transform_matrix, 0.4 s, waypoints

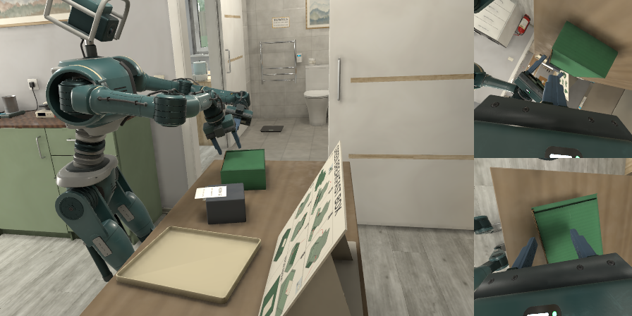R 476 17 106, 29 24 -92, 96 -6 29, 66. L 496 130 143, -18 -89 -42, 96 -7 -28, 0. Base. Camera 555 -1370 522, -4 95 -31, 100 2 -6
right matrix: -0.018 0.956 0.293 0.476 0.968 -0.057 0.245 0.017 0.251 0.288 -0.924 0.106; gripper: 0.066
left matrix: -0.222 0.958 -0.183 0.496 0.452 -0.065 -0.890 0.130 -0.864 -0.280 -0.418 0.143; gripper: 0.000
base: 0.000 0.000 0.000

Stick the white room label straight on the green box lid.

right matrix: 0.064 0.679 0.732 0.459 0.996 -0.087 -0.006 -0.081 0.059 0.729 -0.682 0.116; gripper: 0.024
left matrix: 0.322 0.937 -0.131 0.503 0.735 -0.335 -0.589 0.100 -0.596 0.093 -0.797 0.162
